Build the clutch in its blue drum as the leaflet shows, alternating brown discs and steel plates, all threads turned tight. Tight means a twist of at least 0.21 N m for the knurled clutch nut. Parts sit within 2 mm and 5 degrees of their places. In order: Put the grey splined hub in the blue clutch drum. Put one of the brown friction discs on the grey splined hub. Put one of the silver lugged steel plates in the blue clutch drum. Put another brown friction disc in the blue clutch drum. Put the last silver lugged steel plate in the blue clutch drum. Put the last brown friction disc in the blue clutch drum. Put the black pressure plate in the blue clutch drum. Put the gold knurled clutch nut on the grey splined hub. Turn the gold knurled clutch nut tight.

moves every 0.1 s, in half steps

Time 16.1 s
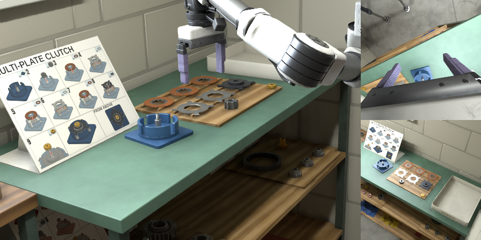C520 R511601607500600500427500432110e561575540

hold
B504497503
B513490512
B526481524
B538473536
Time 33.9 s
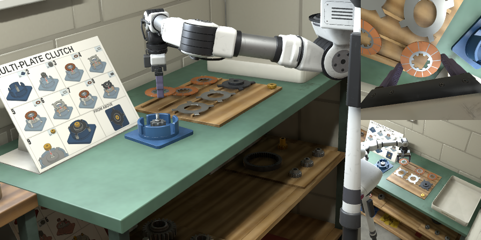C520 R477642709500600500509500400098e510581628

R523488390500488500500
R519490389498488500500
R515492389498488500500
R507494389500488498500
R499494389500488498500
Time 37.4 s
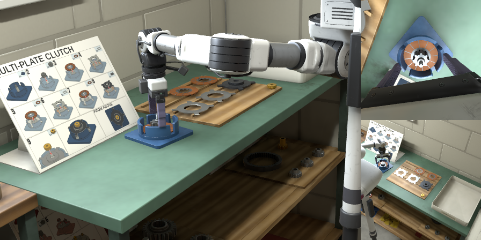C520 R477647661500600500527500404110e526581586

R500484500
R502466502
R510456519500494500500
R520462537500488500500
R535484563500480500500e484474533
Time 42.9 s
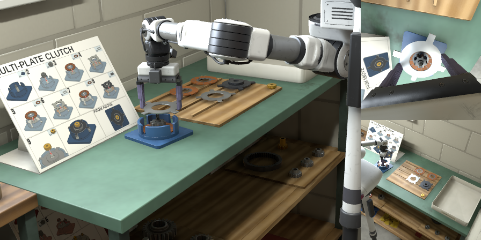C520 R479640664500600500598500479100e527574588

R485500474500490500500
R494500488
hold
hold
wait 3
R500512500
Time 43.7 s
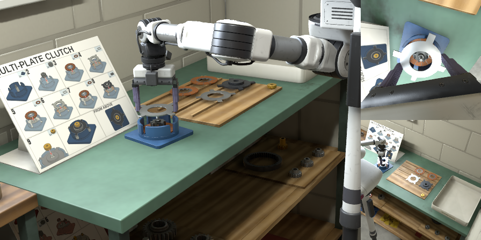C520 R477640661500600500599500484100e528574587

R500526500
R500534500
R500530500
R500520500
hold
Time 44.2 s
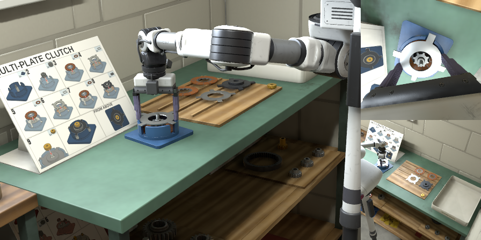C520 R477647661500600500599500484100e527577587

R500502500
hold
hold
R500502500500500500510
hold
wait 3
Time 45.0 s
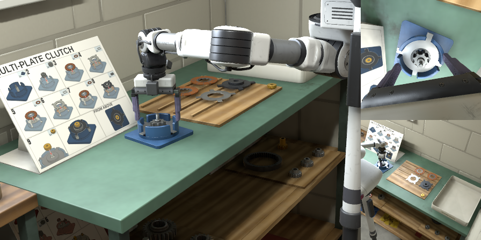C520 R477647661500600500599500484110e527577587

hold
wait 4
R500484500
R499466504
R503454521
R510456545
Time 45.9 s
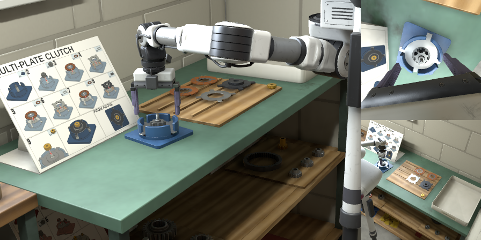C520 R477641662500600500599500484110e527575588

R517474580
R520492601
R521504614
R523506616
R523508616
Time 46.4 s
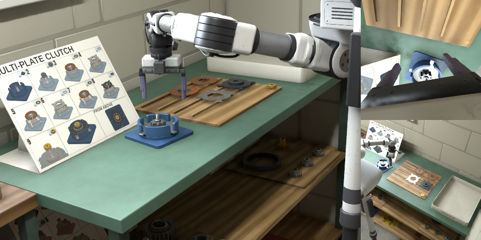C520 R482639687500600500599500484110e518572605

R523510614
R521512614
R521512614
R523514614
R523516614
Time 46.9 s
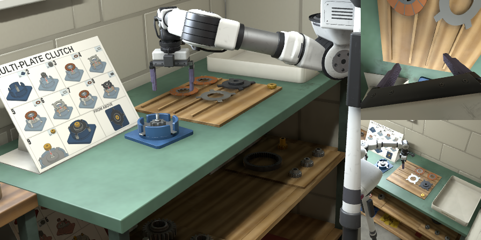C520 R487641713500600499599500484110e511575630

R521518614
R522520612
R521520607
R519518597
R515514577
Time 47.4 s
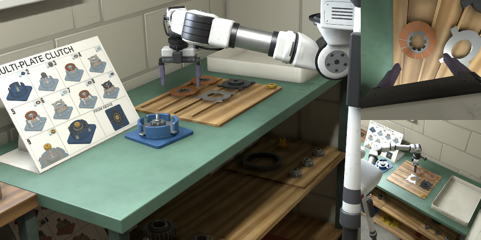C520 R493646742500600499599500484110e511580656

R512510556
R505506532
hold
R500500502
R500500500
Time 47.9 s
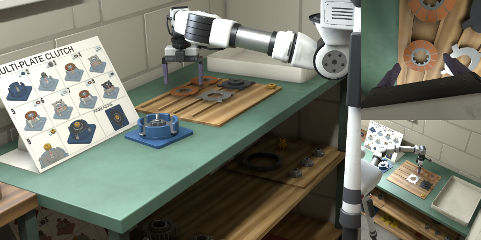C520 R495648752500600500599500484110e513582664

hold
hold
hold
R500514500
R498528500
R498534500
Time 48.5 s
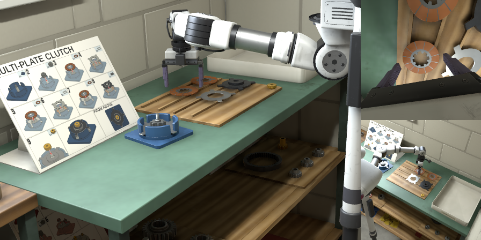C520 R495652752500600500599500484110e513583664

R500528500
R502518498
R500510498
R498504500
hold
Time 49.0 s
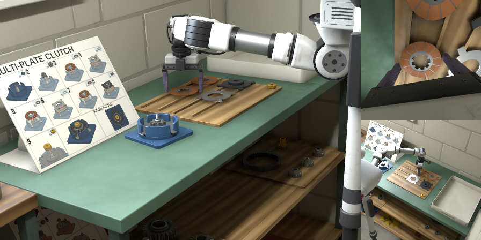C520 R495655752500600500599500484110e512585664

hold
R500500500500500500460
R500500500500500500460
R500500500500500500460
hold
R500500500500500500460
R502500500500500500490
R502500498500500500490
R502500498500500500490
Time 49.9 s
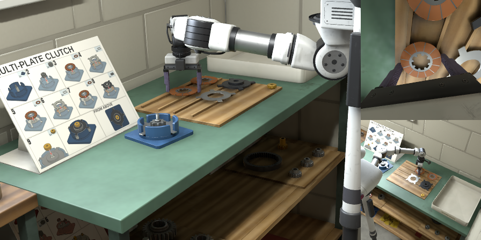C520 R495655752500600500599500483099e512585664

hold
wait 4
R502478498
R503456497
R498438483500502500500
R494438464500506500500
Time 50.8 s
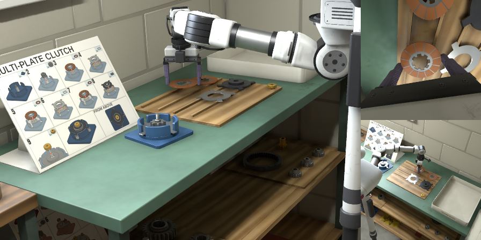C520 R495646750500600500598500482099e512582662

R485456431500512500500
R479474401500516500500
R477486384500520498500
R477488384498520498500
R479490385498520500500
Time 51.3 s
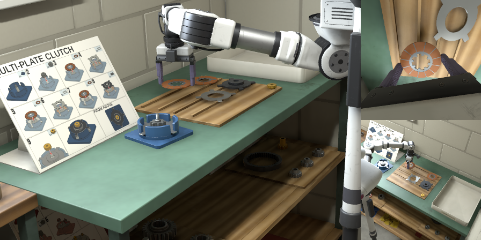C520 R489641724500600500595500468099e510576639

R477492384498520500500
R477492384500520500500
R477494384500520500500
R477496384500520500500
R477498384498520500500
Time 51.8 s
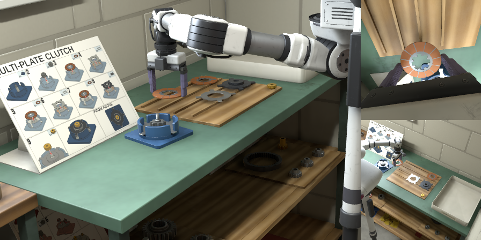C520 R484639694500600501587501451099e515575612

R477500384498520500500
R479500386498520500500
R480502391500520500500
R480502399500518500500
R484500418500514500500
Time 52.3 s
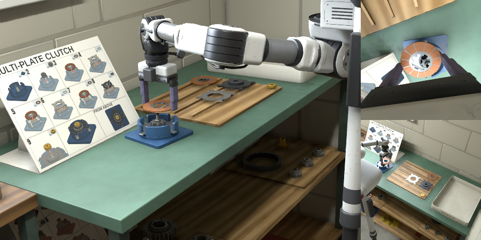C520 R478640667500600501578500437099e524577591

R489500442498510500500
R493500470
R497500487
R498498498500500500500
hold
hold
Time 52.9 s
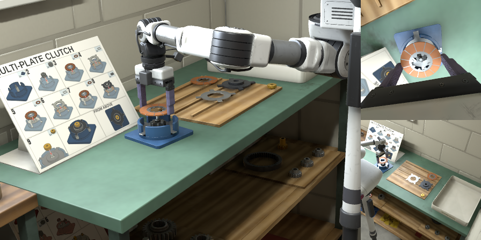C520 R477640661500600500575500434099e527578586

hold
R502500500
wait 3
R500512500
R500526500
R500534500
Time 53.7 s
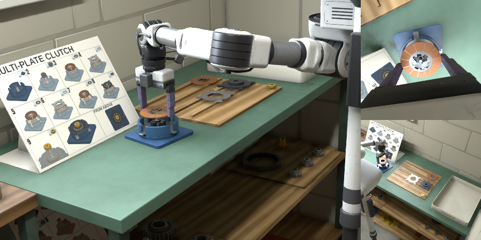C520 R477641661500600500575500434099e527579586

R500532500
R500520500
R500510500
R500502500
hold
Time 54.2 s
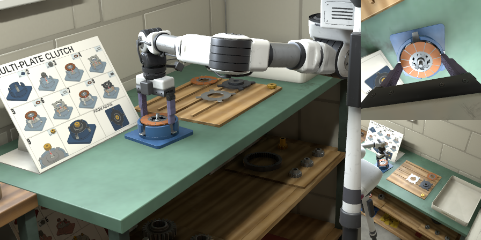C520 R477647661500600500575500434099e527581586

hold
R500500500500500500510
hold
hold
hold
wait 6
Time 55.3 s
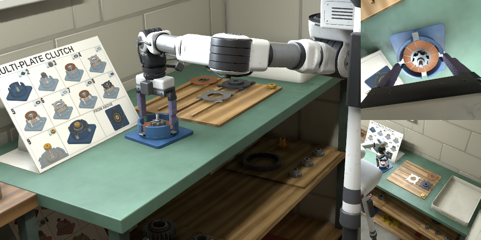C520 R477647661500600500575500434109e527581586

R500484500
R502466502
R511454517
R521456535
R537474562
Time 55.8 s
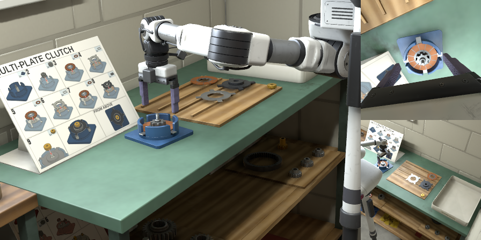C520 R479639664500600500576500434109e527577588

R549492583500502500500
R557504593
R556506595
R557508593
R557510593502502500500
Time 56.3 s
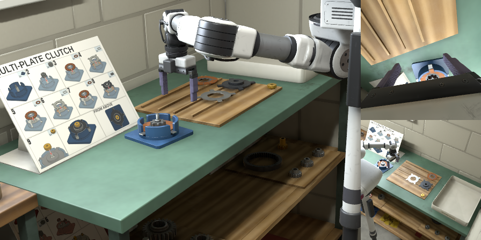C520 R494639689500600499575500434109e519575601

R557512593
R557512593500502500500
R557514593
R557518593500502498500
R555520592
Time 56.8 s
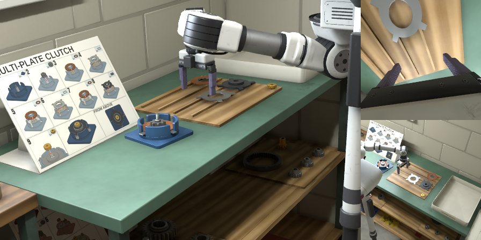C520 R509643713500600499574499432109e513575621

R555520592502502500500
R552518588
R548518579
R537514562
R527510543500502500500
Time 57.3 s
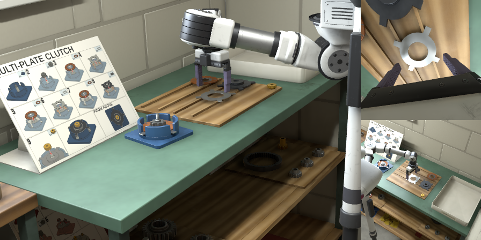C520 R520648732500600500573500432109e510577643

R513504523
R506502512
hold
R500500500
hold
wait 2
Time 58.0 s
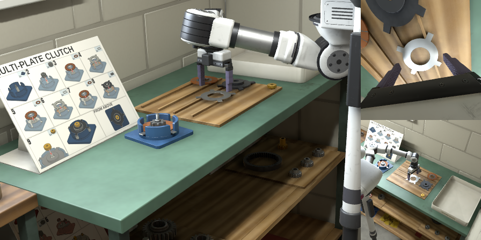C520 R522648735500600500573500431109e510577646

R500514500
R500528502
R500534502
R500530502
R500518500
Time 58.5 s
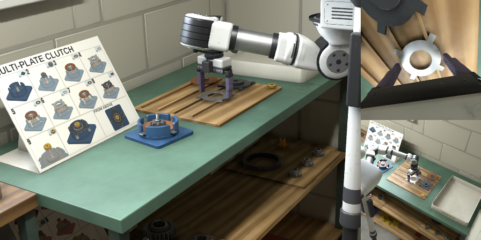C520 R522654735500600500573500431109e510580647

R500508500
R500502500
hold
R500500500500500500460
R500500500500500500460
R500500500500500500460
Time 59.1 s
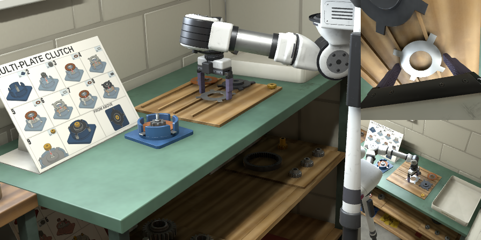C520 R522655735500600500573500431108e510581647

hold
R500500500500500500460
R500500500500500500490
R500500500500500500490
R500500500500500500490
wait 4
R500480500
R498458498
R492440488500496500500
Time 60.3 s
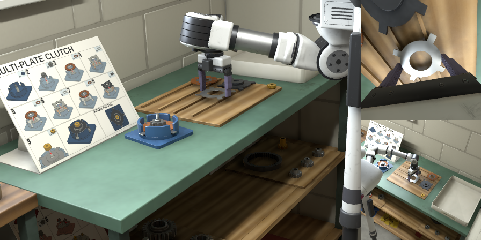C520 R521651735500600500573500431100e510579646

R484440472500492500500
R467456445500486500500
R452474421500482500500
R443486407500478498500
R442488403500476500500
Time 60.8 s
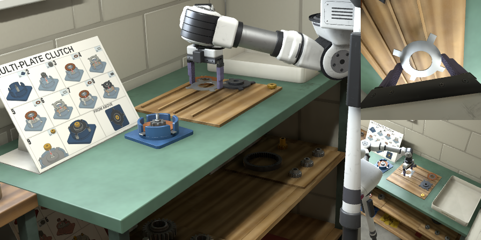C520 R514642722500600500580500440100e512574630

R444490403500476500500
R444490405500478500500
R444492405498478500500
R442494405498476500500
R444496405500476500500
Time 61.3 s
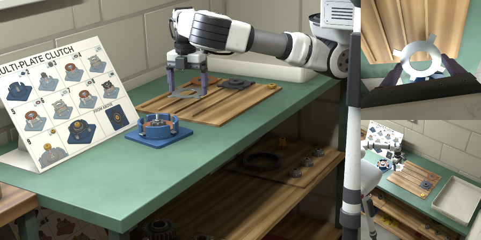C520 R498639695500600500591500459100e517572608

R444498405500476500500
R444500405500478500500
R443500407500478500500
R446502412500478500500
R449500419498480502500
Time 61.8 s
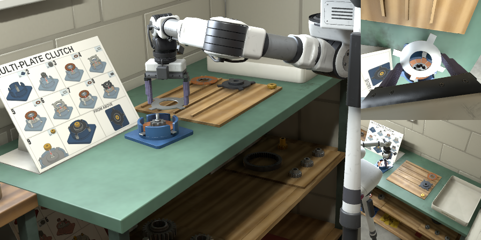C520 R484639672500600501598500478100e525573591

R461500436498484502500
R471500455500488500500
R485500474500494500500
hold
R498498498
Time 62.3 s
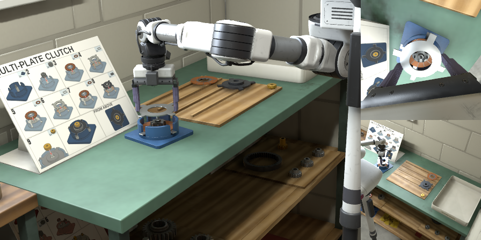C520 R477640661500600500599500487100e528574587

hold
hold
hold
hold
R500512500
R500526500
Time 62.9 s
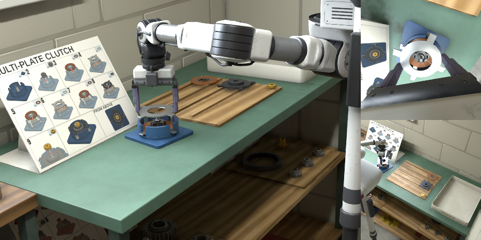C520 R477641661500600500599500487100e528574587

R500536500
R500532502
R500520500
R502508500
hold
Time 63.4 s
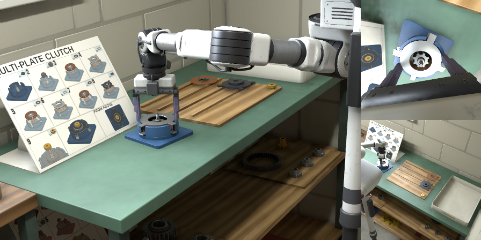C520 R477647661500600500599500487100e527577587

R500500500
hold
hold
R500500500500500500510
hold
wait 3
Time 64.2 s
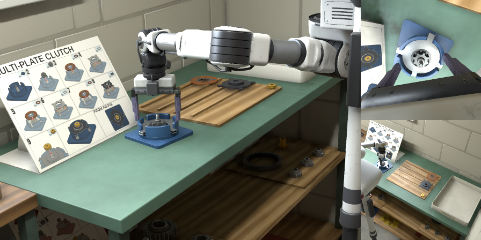C520 R477647661500600500599500487110e527577587

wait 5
R500484500
R501466504
R506454520
R513456544
R522472575
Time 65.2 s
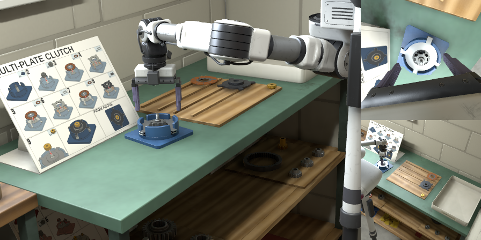C520 R478639665500600500599500487110e527574589

R529490597
R533502608
R532506610
R532504610
R534504610
